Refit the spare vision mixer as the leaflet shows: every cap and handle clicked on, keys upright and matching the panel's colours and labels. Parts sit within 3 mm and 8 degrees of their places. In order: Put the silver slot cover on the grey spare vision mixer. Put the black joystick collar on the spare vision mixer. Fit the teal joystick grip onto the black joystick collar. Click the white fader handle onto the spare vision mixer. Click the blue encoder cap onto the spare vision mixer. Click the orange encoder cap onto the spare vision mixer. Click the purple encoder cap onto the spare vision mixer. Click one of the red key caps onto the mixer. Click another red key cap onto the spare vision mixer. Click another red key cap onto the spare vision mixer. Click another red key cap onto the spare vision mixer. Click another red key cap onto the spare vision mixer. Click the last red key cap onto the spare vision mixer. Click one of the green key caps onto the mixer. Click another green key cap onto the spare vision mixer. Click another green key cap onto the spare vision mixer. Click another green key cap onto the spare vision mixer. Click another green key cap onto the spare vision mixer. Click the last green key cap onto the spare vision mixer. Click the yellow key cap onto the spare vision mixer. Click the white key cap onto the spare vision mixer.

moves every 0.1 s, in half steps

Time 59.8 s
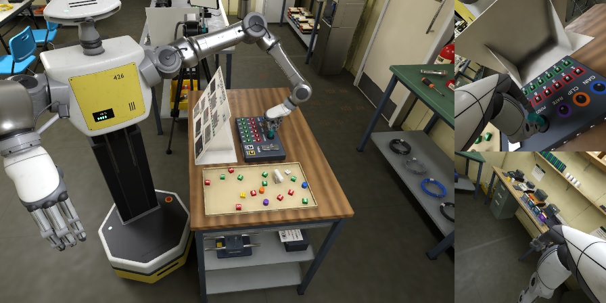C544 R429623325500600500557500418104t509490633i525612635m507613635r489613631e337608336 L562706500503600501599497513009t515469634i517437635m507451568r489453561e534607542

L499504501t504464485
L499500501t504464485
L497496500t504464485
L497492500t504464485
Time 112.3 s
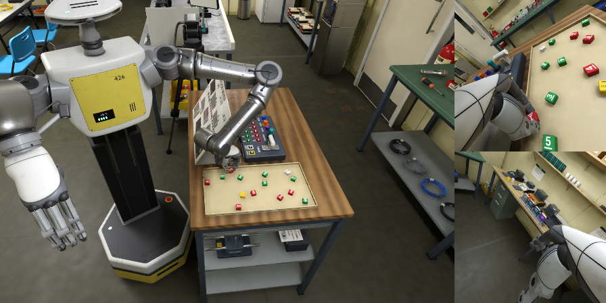C544 R430623325500600500557500418104t509490633i525612635m507613635r489613631e337608336 L516723450500600500414500449006t516466634i517436635m507453579r489457570e546634489

L500490503t504463483i506535482m500500496r500500497
L503478503t504463483i507536481m500500497r500500497
L508462506499494499500t504464483m500500497r500500497
L516446509499488499500t504464483m500500497r500500497
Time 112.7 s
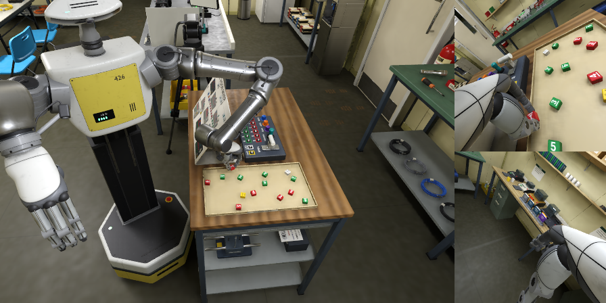C544 R430623325500600500557500418104t509490633i525612635m507613635r489613631e337608336 L517717451501600500415500447005t516465634i517436635m507453575r489457566e547630491

L534434518500476500500t504464483m500500497r500499497
L551430527501464501500t504464483m500500497r500499497
L565436536501452499500t504464484m500500497r500499497
L570448542501446499500t504464484m500500497
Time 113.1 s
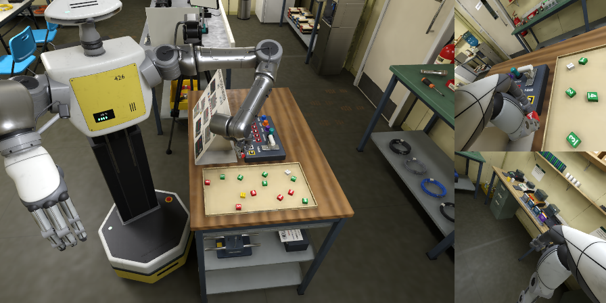C544 R430623325500600500557500418104t509490633i525612635m507613635r489613631e337609336 L529703457501600500434501425005t516465634i517436635m507453571r489455562e547619503

L570460548501442499500t504464483m500500497r500499498
L567468551501440499500t504464483m500499497
L561474553501440499500t504464483r499498499
L555478556501440499500t504464483m500499499
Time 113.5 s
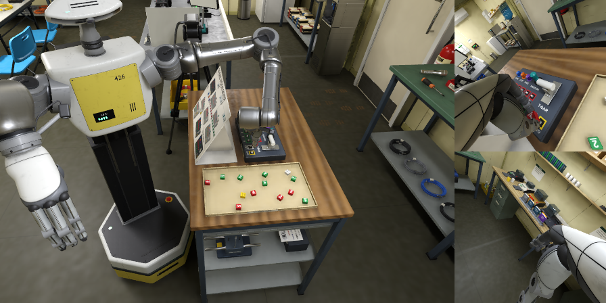C544 R430623325500600500557500418104t509490633i525612635m507613635r489613631e337609336 L543697468501600501473501404005t516465634i517436635m507452568r489454560e544613516

L550482560501438499500t504464483
L545486562500436500500t504464483
L537490566500436500500t504464483
L530494567503436500500t504464483
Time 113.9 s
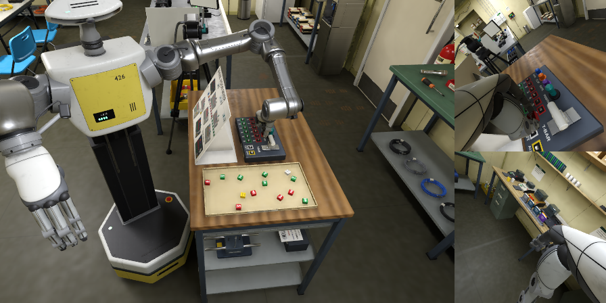C544 R430623325500600500557500418104t509490633i525612635m507613635r489613631e337609336 L552695481500600502520502402005t516465634i517436635m507451568r488453560e540609527

L524496569503436500500t504464483
L519498572501438499500t504464484
L511502573500438500500t504464484
L503504575500438500500t504464483
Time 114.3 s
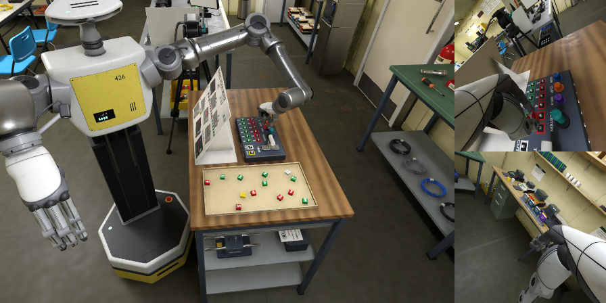C544 R430623325500600500557500418104t509490633i525612635m507613635r489613631e337609336 L556695496498600502562503422005t516465634i517436635m507451568r488453560e536606536

L497508578500438500500t504464483
L491510580500436500500t504464483
L484512581501438501500t504464483
L478514581500440503500t504464483
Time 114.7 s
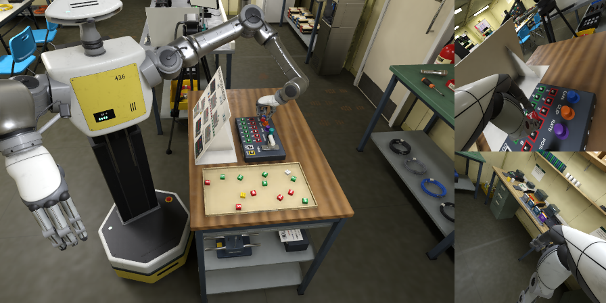C544 R430623325500600500557500418104t509490633i525612635m507613635r489613631e337609336 L553699515496600502593504463005t516465634i517436635m507451568r488453560e528600547

L473520581499440501500t504464483
L468524582500442500500t504464484
L466526573500448500500t504464484
L468530563499456499500t504464483
